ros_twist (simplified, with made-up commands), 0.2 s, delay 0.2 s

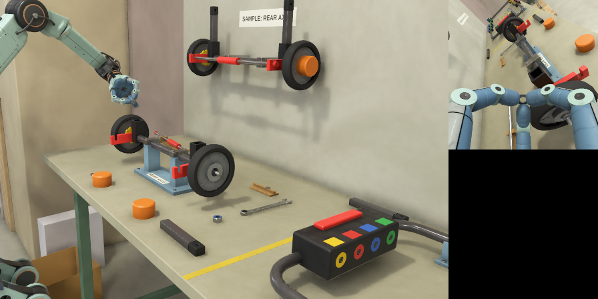R 491 -100 210, 0 -92 -40, -35 37 -86, 10, tips 0 -14 133, 11 6 133, -10 6 133. Base. Camera -106 -1440 422, 58 78 -25, 81 -59 2

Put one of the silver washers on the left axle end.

twist: {linear: {x: -0.022, y: 0.063, z: -0.127}, angular: {x: -0.51, y: 0.84, z: 0.22}}
gripper: {position: 0.000}
thumb: {thumb_x: 0.000, thumb_y: 0.000, thumb_z: 0.000}
index: {index_x: 0.000, index_y: 0.000, index_z: 0.000}
middle: {middle_x: 0.000, middle_y: 0.000, middle_z: 0.000}
cmd_vel: {linear: {x: 0.000, y: 0.000}, angular: {z: 0.00}}
